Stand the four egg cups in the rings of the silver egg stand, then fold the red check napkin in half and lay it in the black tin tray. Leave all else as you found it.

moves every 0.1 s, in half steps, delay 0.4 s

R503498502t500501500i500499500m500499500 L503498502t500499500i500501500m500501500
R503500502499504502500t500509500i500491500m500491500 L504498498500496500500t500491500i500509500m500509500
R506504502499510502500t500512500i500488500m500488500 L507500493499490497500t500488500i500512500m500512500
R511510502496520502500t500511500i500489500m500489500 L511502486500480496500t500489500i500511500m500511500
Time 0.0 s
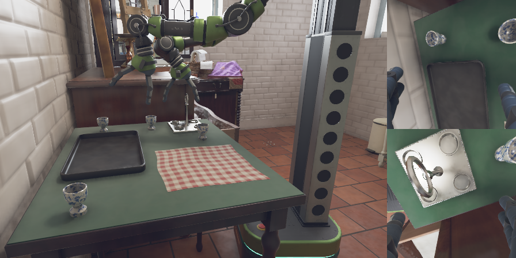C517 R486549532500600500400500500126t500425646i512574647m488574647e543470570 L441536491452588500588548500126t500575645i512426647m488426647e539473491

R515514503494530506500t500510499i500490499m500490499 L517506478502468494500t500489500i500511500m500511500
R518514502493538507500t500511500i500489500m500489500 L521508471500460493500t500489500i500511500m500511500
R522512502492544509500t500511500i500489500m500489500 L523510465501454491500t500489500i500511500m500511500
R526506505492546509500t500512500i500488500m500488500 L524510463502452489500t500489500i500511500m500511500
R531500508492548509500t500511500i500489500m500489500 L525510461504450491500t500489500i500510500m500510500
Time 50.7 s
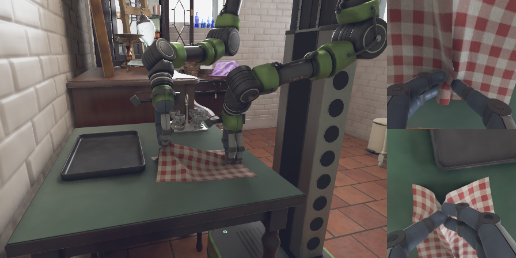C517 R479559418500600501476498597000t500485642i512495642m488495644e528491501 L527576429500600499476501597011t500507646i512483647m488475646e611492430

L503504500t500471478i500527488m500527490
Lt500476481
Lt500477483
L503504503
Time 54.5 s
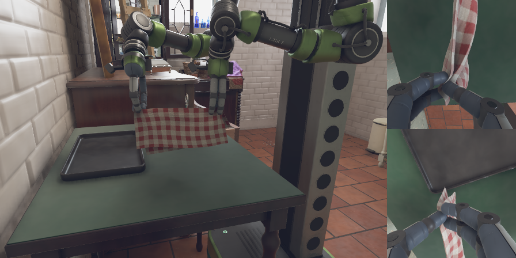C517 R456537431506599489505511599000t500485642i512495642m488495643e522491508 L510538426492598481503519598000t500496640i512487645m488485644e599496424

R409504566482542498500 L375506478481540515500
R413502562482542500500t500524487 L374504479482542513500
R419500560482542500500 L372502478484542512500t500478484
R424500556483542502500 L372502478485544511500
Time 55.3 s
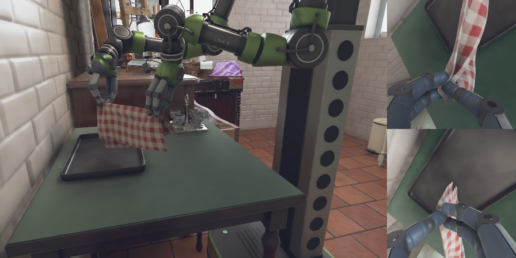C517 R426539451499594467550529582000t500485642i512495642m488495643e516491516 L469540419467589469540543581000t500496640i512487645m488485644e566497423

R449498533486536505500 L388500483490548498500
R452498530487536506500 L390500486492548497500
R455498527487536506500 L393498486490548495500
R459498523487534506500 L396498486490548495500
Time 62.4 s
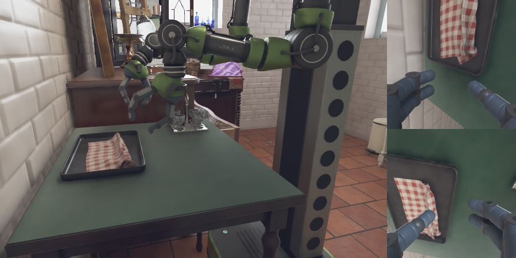C517 R446544488500596471587514547045t500468645i512531646m488531647e546498529 L466544415438576484574565520046t500532645i512469647m488469646e574498423

hold
hold
L503500500
L503502500
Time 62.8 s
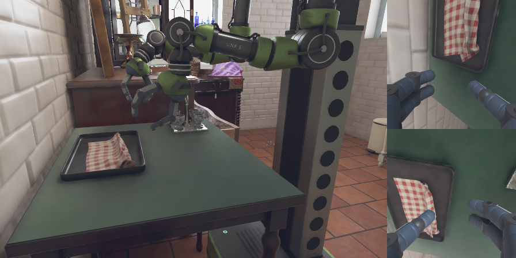C517 R447542489501596471587514547045t500468645i512531646m488531647e547498529 L468542415435574483572567520046t500532645i512469647m488469646e577498423

hold
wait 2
L490508498499500499500
L473518494497500494500
L447534492498500489500
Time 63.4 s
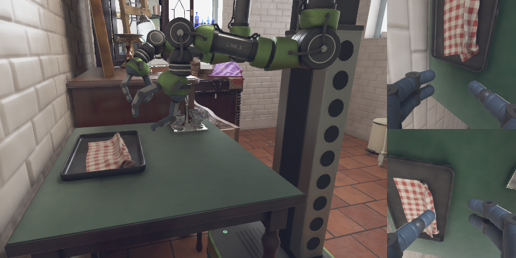C517 R447542489501596471587514547045t500468645i512531646m488531647e547498529 L468543415435574483572567520046t500532645i512469647m488469646e577498423

L424546488497500484500
L407558484495500480500
L400566482494500478500
L409570483495500480500
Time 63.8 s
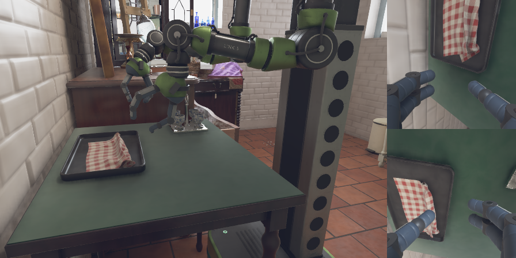C517 R447542489500596471587514547045t500468645i512531646m488531647e547498529 L465545414437576482573565519046t500532645i512469647m488469646e573498423

L423572486495498483500
L451566490498498489500
L476558495
L493548498
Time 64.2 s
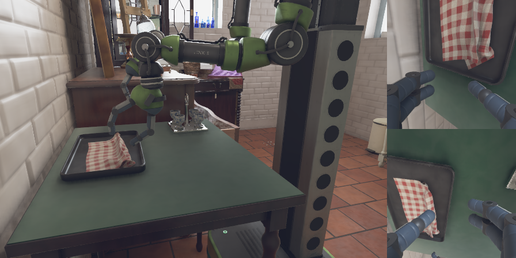C517 R447542489501596471587514547045t500468645i512531646m488531647e547498529 L449556411446582480580557518046t500532645i512469647m488469646e551494422

L501538499
L503526500
hold
hold
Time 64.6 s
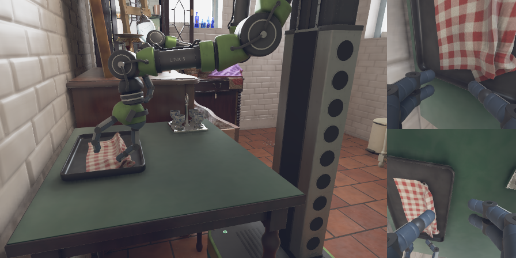C517 R447542489501596471587514547045t500468645i512531646m488531647e547498529 L443566410451584479583553518046t500532645i512469647m488469646e540489422

hold
hold
hold
L503500500
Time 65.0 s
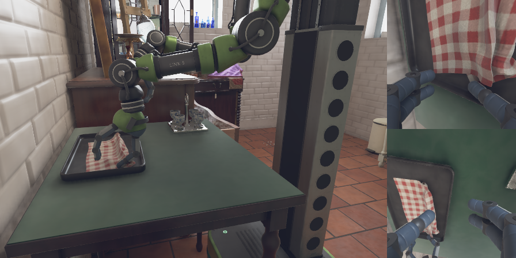C517 R447542489501596471587514547045t500468645i512531646m488531647e547498529 L443570410451584479583553518046t500532645i512469647m488469646e539489422

L503504500
hold
L500504500
L500502500
L500502500
L497502497
L493502495
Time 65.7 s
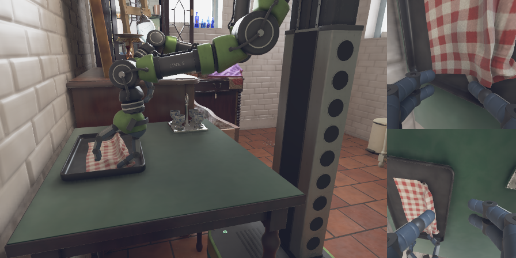C517 R447542489501596471587514547045t500468645i512531646m488531647e547498529 L443570410451584479583553518046t500532645i512469647m488469646e539489422

L486500494
L482500492
L476500492
L475500490
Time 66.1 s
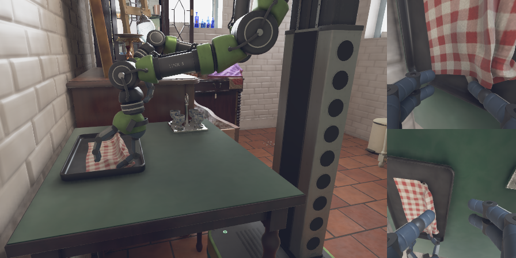C517 R447542489501596471587514547045t500468645i512531646m488531647e547498529 L442571410451584479583553518045t500531645i512469647m488469646e538488421

L475500490
L475500490
L475500490
L475500490t500502501
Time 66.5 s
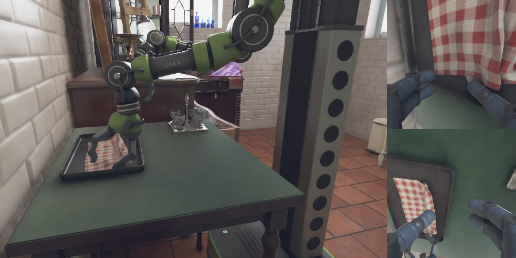C517 R447542489501596471587514547045t500468645i512531646m488531647e547498529 L439571408451584479583553518045t500531645i512469647m488469646e533486421

L476500492
L479500492
L483500493
L486500494t500503501
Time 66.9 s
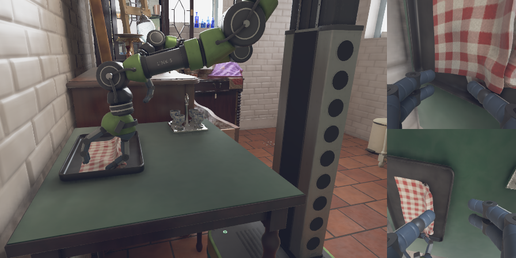C517 R447542489501596471587514547045t500468645i512531646m488531647e547498529 L435571407451584479583553518044t500531645i512469647m488469646e529484420

hold
hold
hold
hold
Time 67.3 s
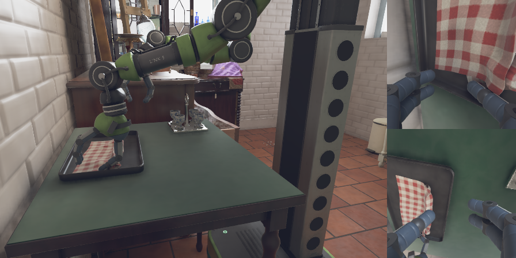C517 R447542489501596471587514547045t500468645i512531646m488531647e547498529 L431571406451584479583553518044t500531645i512469647m488469646e523479419

hold
R493508490503500500500 L501486499
R486518478506498500500 L503470500500500500500
R471536462513494502500 L507458507503500497500t500501500
R462550448518490502500 L513458515506500492500t500499499
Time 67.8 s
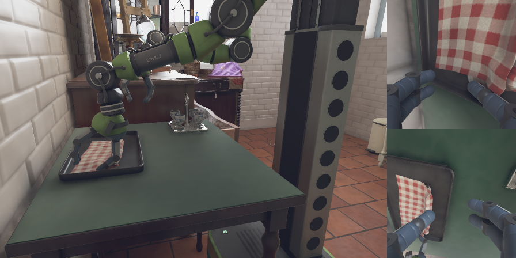C517 R447542489501596471587514547045t500468645i512531646m488531647e547498529 L430571405451585479583553518045t500531646i512469647m488469646e522479419

R451562437522488504500 L521470527509500486500
R447570429525488504500 L529484535514500482500
R447576432524488505500 L535496541515500478500
R455576441521490505500 L536502543517500477500
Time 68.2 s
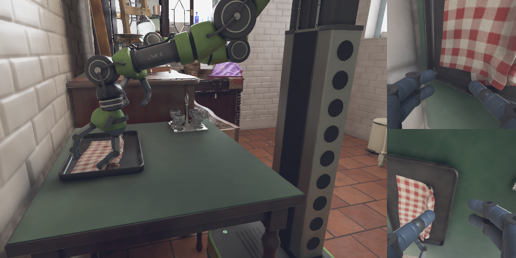C517 R444546485501597475586512549045t500468645i512531646m488531647e544498528 L431567406452585480584552518047t500533646i512469647m488469646e524480419

R471568462 L531508537515500481500
R486554478508496503500 L525514528511500485500
R496534493 L516512518
hold
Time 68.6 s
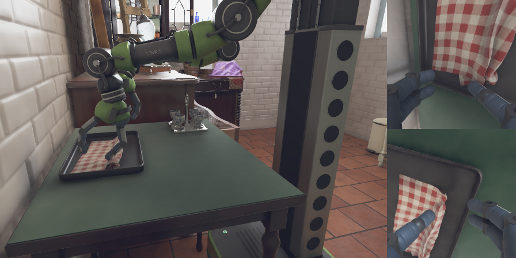C517 R434559474500599489582506557045t500468645i512531646m488531647e529495521 L436565412462592487589540522046t500532645i512469647m488469646e524481420

L506502503501500499500
hold
L503498500
hold
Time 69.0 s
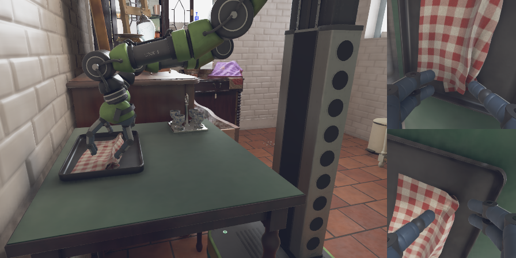C517 R432566471499600493581505558045t500468645i512531646m488531647e525494519 L439567416468594491591533524046t500532645i512469647m488469646e523479421

R503504500t500505500i500495500m500495500 L501502501500498500500t500495500i500505500m500505500
R503512500499500501500 L501508501
R503522500m500495500 L501514501501498499500t500495500i500505500
R503526500t500505500i500496500m500495500 L501518501t500495500i500505500m500505500
R501524499t500505500i500496500m500495500 L501518499t500495500i500505500m500504500
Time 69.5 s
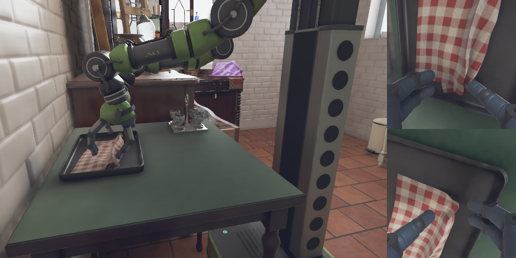C517 R432567471499600493581505558045t500468645i512531646m488531647e525494519 L439567416468594491591533524046t500532645i512469647m488469646e522479421

R501520499i500496500m500495500 L503516500t500495500i500505500m500504500
R501514499t500504500i500496500m500495500 L503512500t500495500i500505500m500504500
R503510500t500504500i500496500m500495500 L503508500t500495500i500505500m500504500
Rt500504500i500496500m500495500 L503504500t500495500i500505500m500504500
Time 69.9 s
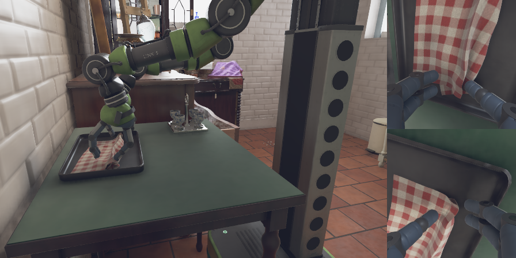C517 R432570471499600492581505558034t500474645i512525646m488525647e525494519 L439569417469595492591532525033t500526645i512475646m488475646e520477420

R501502501t500504500i500496500m500495500 L503504500t500495500i500505500m500504500
Rt500504500i500496500m500495500 L503504500t500495500i500505500m500504500
Rt500504500i500496500m500495500 Lt500495500i500505500m500504500
Rt500504500i500496500m500495500 L503502500t500495500i500505500m500504500
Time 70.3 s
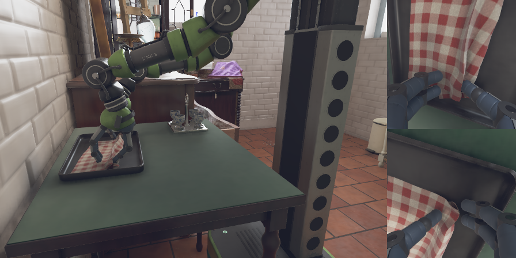C517 R432573471499600492581505558023t500479645i512521646m488519647e524494518 L439572416469595492591532525022t500520645i512481646m488479646e518476420

Rt500504500i500496500m500495500 Lt500495500i500505500m500504500
Rt500504500i500496500m500495500 L503500500t500495500i500505500m500504500
Rt500504500i500496500m500495500 Lt500495500i500505500m500504500
Rt500504500i500496500m500495500 Lt500495500i500505500m500505500
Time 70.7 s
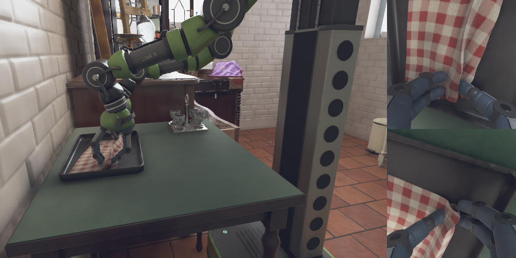C517 R432573471499600492581506558014t500484645i512516646m488513647e524494518 L439573416469595492591532525012t500514645i512486647m488484646e518475420

Rt500505500i500496500m500495500 Lt500495500i500505500
Rt500505500i500496500m500495500 Lt500495500i500505500m500505500
Rt500505500i500495500m500494500 Lt500495500i500506500m500505500
Rt500505500i500495500 Li500507499m500505500
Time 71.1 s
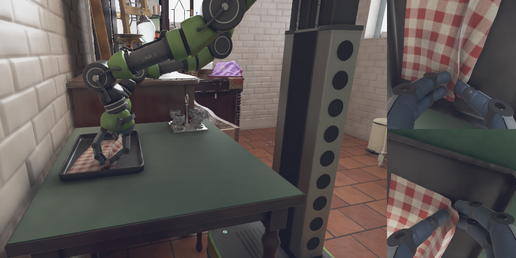C517 R432573471499600492581506558004t500489645i512512646m488508647e524494518 L439573416469595492591532525001t500508645i512492647m488488646e517475420

Rt500506500i500495500 Lt500498499m500506500
Rt500502499i500494500 Li500504498m500507499
Ri500493500 Lt500495498i500505498m500505499
Rt500511495i500492497m500489495 Lt500483491i500514493m500511494
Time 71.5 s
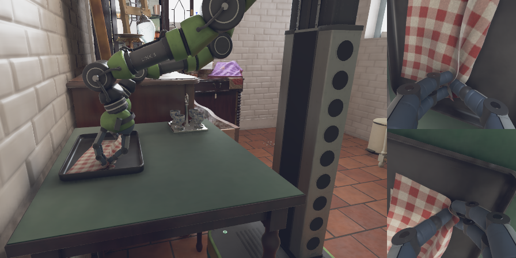C517 R432573471499600492581506558000t500492646i512508647m488505648e524494518 L439573416469595492591532525000t500506647i512493648m488491647e517475420

Rt500524487i500484491m500480490 Lt500471482i500523487m500520488
Rt500535477i500476484m500472483 Lt500464474i500530481m500527483
Rt500536475i500474483m500470481
Lt500466476
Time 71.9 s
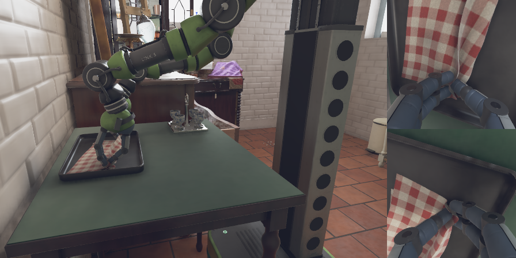C517 R432573471499600492581506558000t500492647i512505648m488505649e524494518 L439573416469595492591532525000t500507647i512495648m488494648e517475420

Rt500534476 Li500529483
L503498500
hold
hold
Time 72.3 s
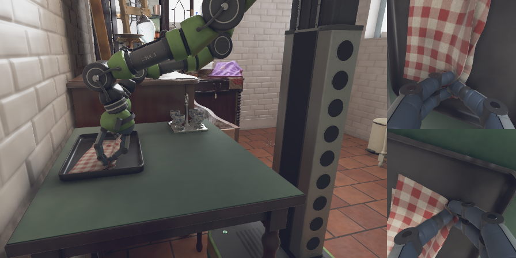C517 R432573471499600492581506558000t500494646i512504647m488504648e524494518 L439573416469595492591532525000t500505646i512496647m488495647e517475420

hold
L503496500
R501494499 L503492500
R503486500 L503486500
R503478500 L503478500
R503470500 L504472502
R501464501 L503464500
R501462501 L503462500
R501472501 L504470499
R503484500
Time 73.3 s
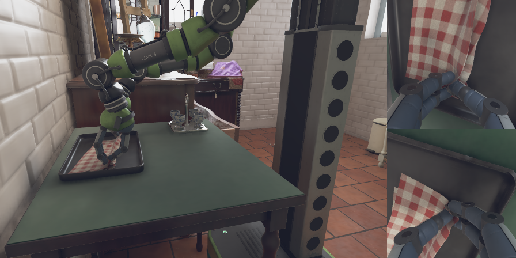C517 R432571471499600492581506558000t500494646i512504647m488504648e525494519 L439571416469595492591532525000t500505646i512496647m488495647e519477420

hold
hold
hold
R497482503499500501500 L503484503498500504500
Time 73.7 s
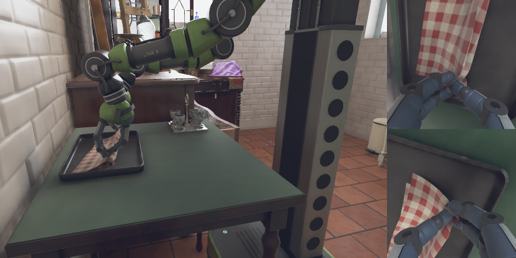C517 R432566471499600492581506558000t500494646i512504647m488504648e526494519 L439566416469595492591532525000t500505646i512496647m488495647e522479420

R494464505494502503500 L504466504498500507500
R488442508491504505500 L507446507497500511500
R487428509488506508500 L507430507496500514500
R484420509488506508500 L507422510495500515500
R482418510490506509500 L505420509495500518500
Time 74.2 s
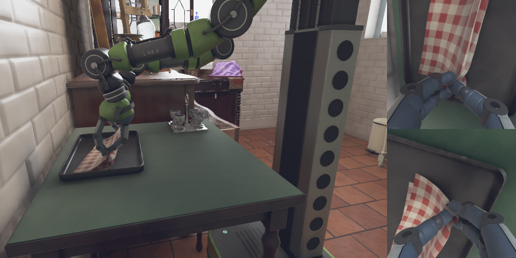C517 R432565471498600492581506558000t500494646i512504647m488504648e526494520 L439564416468594492591533525000t500505646i512496647m488495647e524481421

R480418510488506511500 L504420510496500517500
R474420507485506511500 L498422507495500515500
R457426501481506512500 L482426500496500514500m500525485
R441436494478508514500 L462436491495500512500
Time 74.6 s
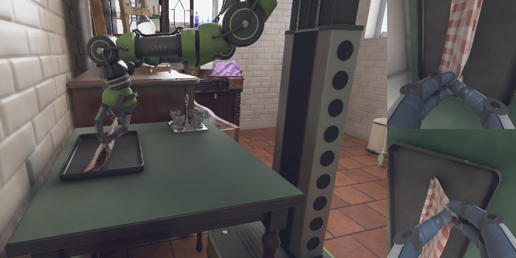C517 R430555472495599487582512556000t500494646i512504647m488504648e528495521 L439555418462592490589539524000t500505646i512496647m488495647e531485422

R421450488475508517500 L441450483
R414466483474508518500 L426464478497500506500
R413482481476508519500 L419480476
R419496482479508519500 L419494476500500500500
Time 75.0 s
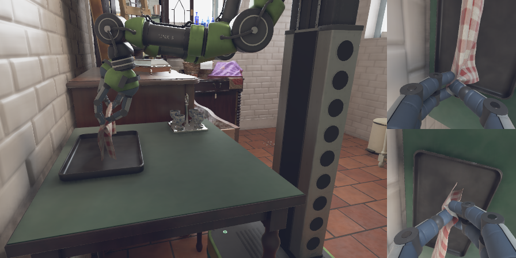C517 R426542473489597479583521552000t500494646i512504647m488504648e528495522 L439543419454588488585547523000t500505646i512496647m488495646e536488423

R429504484482508516500 L430502479
R443506487487508515500 L444504480
R464504492 L467502487
hold
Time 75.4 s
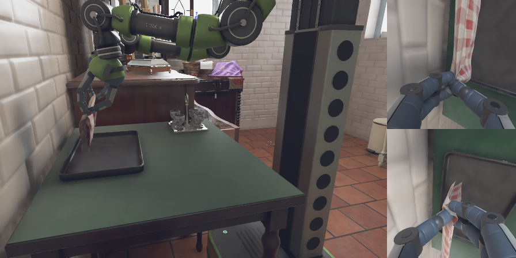C517 R410536470477591466582537543000t500494646i512504647m488504648e520493521 L426536415451586486583551522000t500505646i512496647m488495646e524480421

hold
hold
R503500503500500500500
hold
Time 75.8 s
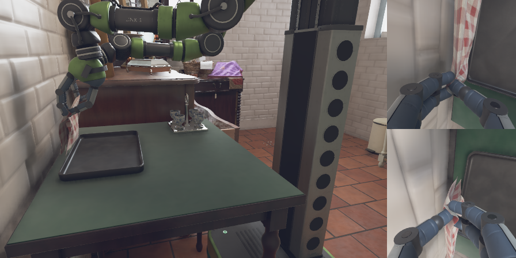C517 R401537467470587460581545538000t500494645i512504647m488504648e516491520 L417537413451586487583550522000t500505646i512496647m488495646e516474420

hold
hold
hold
hold
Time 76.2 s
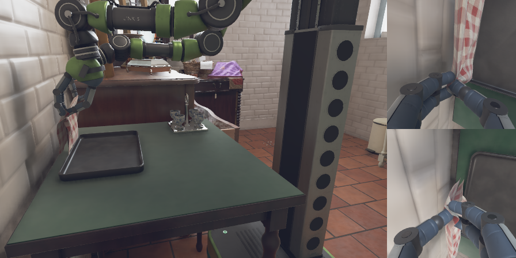C517 R401537467469586460581546537000t500494645i512504647m488504648e515491520 L416536413451586487583551522000t500505646i512496647m488495646e515474420

hold
hold
hold
hold
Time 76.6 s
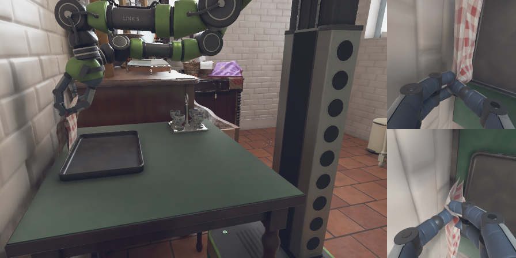C517 R401537467470586460581546537000t500494645i512504647m488504648e515491520 L416536413451586487583551522000t500505646i512496647m488495646e515474420

R508514503 L508516500501500499500
R514530504501500499500 L514534501
R521550505503500497500 L521552502500500497500
R525560507504498496500 L528562504500500497500
R535564509506498495500 L535564506502500496500
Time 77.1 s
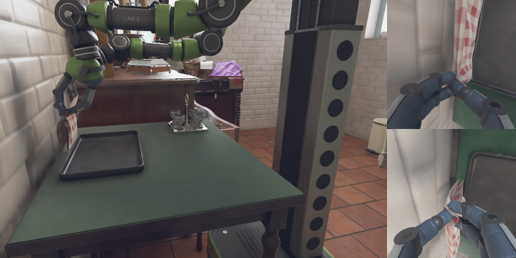C517 R401537467470586460581546537000t500494645i512504647m488504648e515491520 L416536413451586487583551522000t500505646i512496647m488495646e515474420

R543560512507498493500 L545562508502500496500
R553552514508498490500 L553552511503500494500
R559544517509496489500 L562546514502500493500
R561542517509496486500 L564542515502500493500
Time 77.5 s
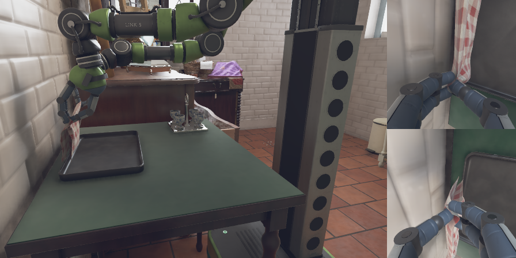C517 R403544468471587461581544538000t500494645i512504647m488504648e517491520 L419544413452587487584549523000t500505646i512496647m488495646e517475420

R560542516511496485500 L564542515502500493500
R557544516512496484500 L562544514502500493500
R554544515513494485500 L559544514502500493500
R553544514513494485500 L556546514502500490500
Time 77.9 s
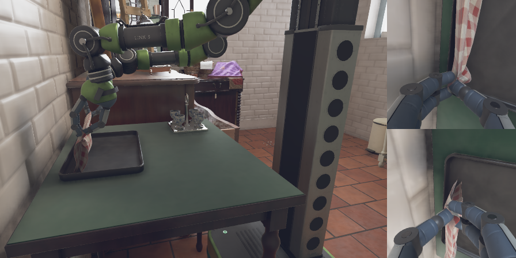C517 R411553470476590464583538541000t500494645i512504647m488504648e522493521 L427553416455589488586546523000t500505646i512496647m488495646e523480421

R552546513513494485500 L555546513
R548546511512496484500 L550546511502500493500
R543546512511496485500 L548546511502500493500
R539542510511496488500 L542544511502500493500
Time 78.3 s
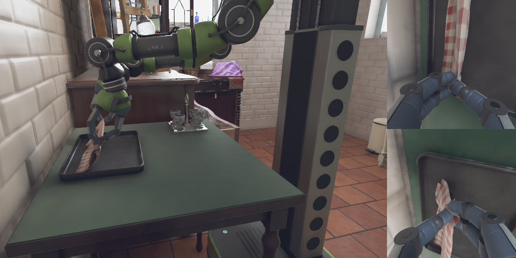C517 R419559472484593468584530545000t500494645i512504647m488504648e524494522 L435559418458590489587544523000t500505646i512496647m488495646e528483422

R533538510508498490500 L538538509
R525526507506498495500 L527528506
L518514502500500497500
L508506500
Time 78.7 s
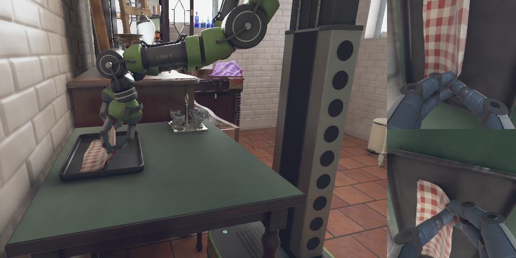C517 R426566474492596474585520549000t500494645i512504647m488504648e526495522 L442566420462592490589540524000t500505646i512496647m488495646e532485422

R504502502501500499500
hold
hold
hold
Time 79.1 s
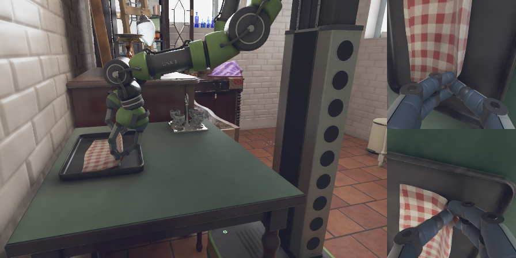C517 R431571475497597478585515550000t500494646i512504647m488504648e527495522 L447571421464593490590537524000t500505646i512496647m488495646e534486423

R504498502t500529480i500479486m500475484 L504498499t500471480i500524485m500521487
R506498503t500509493i500497495m500495494 L507498499t500491492i500505494m500503495
R507498502t500484499i500518499m500516498 L508496500t500517499i500483499m500482500
R508498503t500474500i500523500m500522499 L508496500t500522501i500478500m500480501
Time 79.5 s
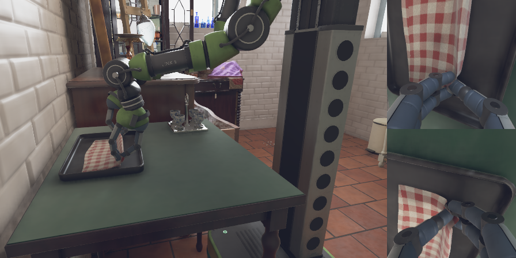C517 R431571475497597478585514550000t500494646i512504647m488504648e527495522 L447571421464593490590537524000t500505646i512496647m488495646e533486423

R510498502t500471501i500528501m500528500 L508494500t500530502i500472501m500473502
R510496502t500483501i500516501m500518500 L510494502t500518501i500482501m500484501
R510494502t500494500i500507500m500508500 L511492503t500508500i500492500m500492500
R510492502 L511490503
R510488502 L510486502
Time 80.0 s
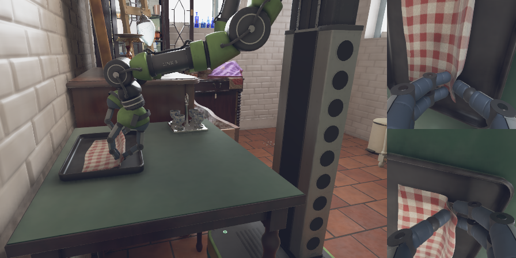C517 R431571475497598478585514550024t500478645i512520646m488518646e527495522 L447571421464593490590537524021t500519645i512482646m488481646e534487423

R510482502 L510482502
R507472502 L507470502
R508460503 L508460500500500503500
R515442511 L519442494498500510500
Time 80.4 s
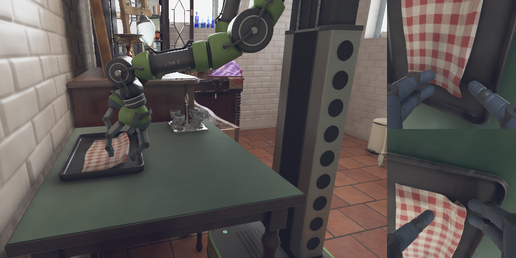C517 R432571476497598478585514550047t500467645i512531646m488531646e529495523 L449570421464593490590537524046t500532645i512469647m488469647e536488423

R523424522 L533426489496500520500
R536410537 L555414480493500531500
R550406549 L573412477490500536500
R555410555 L582414474490500539500
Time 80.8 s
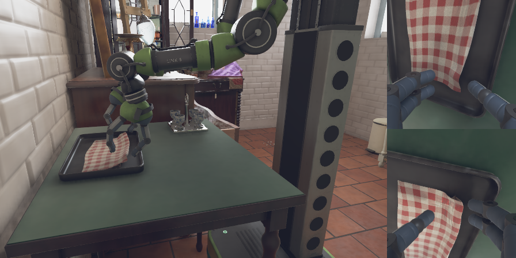C517 R434566476497598478585514550046t500468645i512531646m488531646e532496524 L450565422464593490590538524045t500532646i512469647m488470647e540490423

R555420555 L581420473490500536500
R544436546 L565434476491500529500
R534454534 L549452483495500521500
R519472521 L529472490495500512500
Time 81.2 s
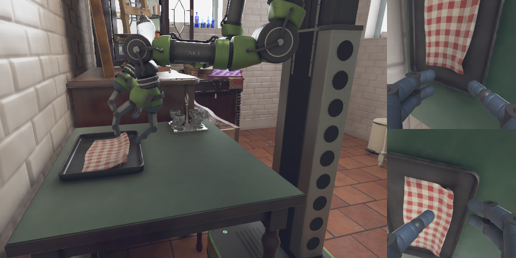C517 R439552482497597478585514550046t500468645i512531646m488531646e541497527 L458552419450585487582552522045t500532646i512469647m488469647e561496423

L514486495
hold
hold
hold
